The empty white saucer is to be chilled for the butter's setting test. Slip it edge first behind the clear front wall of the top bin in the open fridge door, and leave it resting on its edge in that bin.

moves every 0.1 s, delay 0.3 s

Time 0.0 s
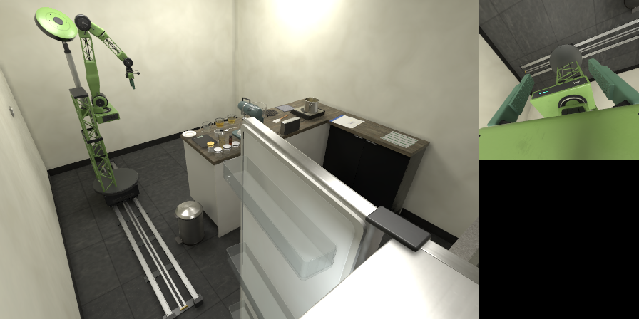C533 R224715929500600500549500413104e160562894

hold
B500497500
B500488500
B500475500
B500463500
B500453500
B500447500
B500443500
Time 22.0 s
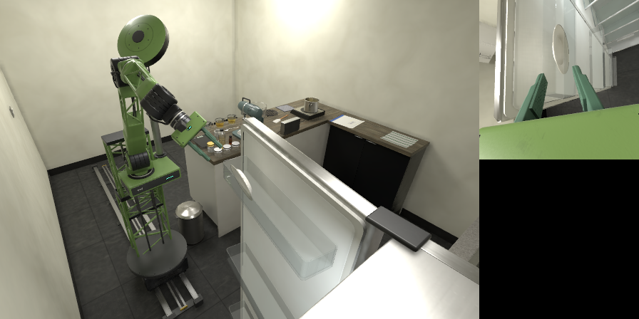C533 R479618434573562471435552444046e373580551

R482491505
R491496503
hold
R500500500
hold
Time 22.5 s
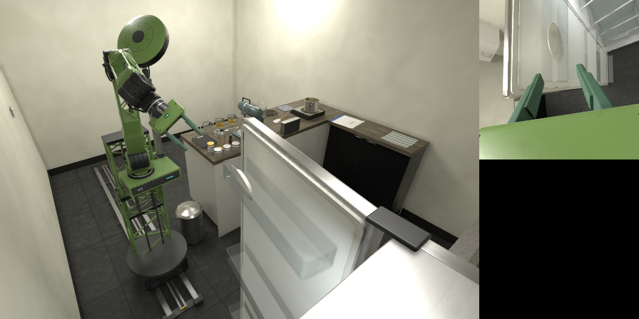C533 R463611439573562471435552445060e363574560

hold
hold
hold
hold
hold
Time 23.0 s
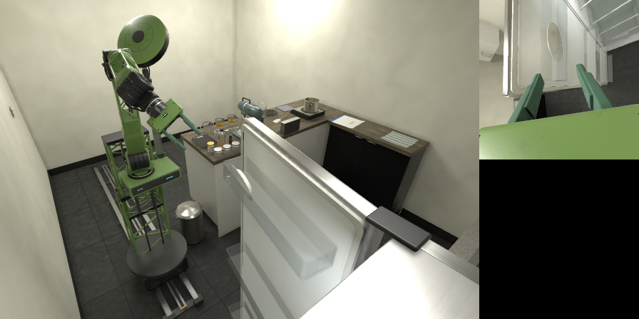C533 R463611439573562471435552445060e363575560

hold
hold
hold
hold
hold
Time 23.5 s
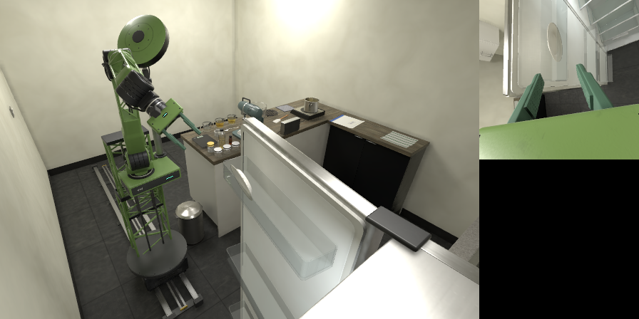C533 R463610439573562471435552445060e363575560

done
